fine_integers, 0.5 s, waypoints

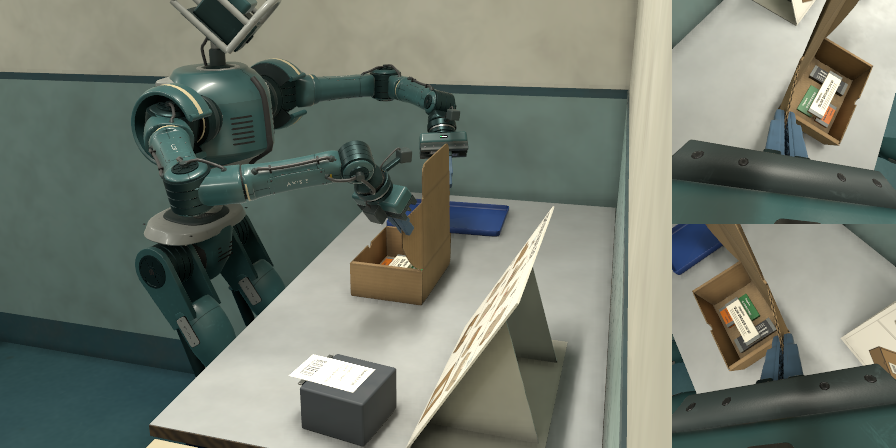R 574 -172 185, 20 61 -77, 96 -29 2, 3. L 544 152 186, 30 -58 -76, -90 -44 -2, 2. Base. Camera 1123 -1504 699, -44 83 -33, 89 46 -3
57413,-17207,18477,-21067,-15778,-7865,270,54395,15227,18616,22484,-14115,8548,241,0,0,0

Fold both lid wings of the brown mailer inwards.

55262,-16478,18240,-23626,-12724,-9464,517,52551,14128,18377,24951,-10858,9998,390,9,3,0
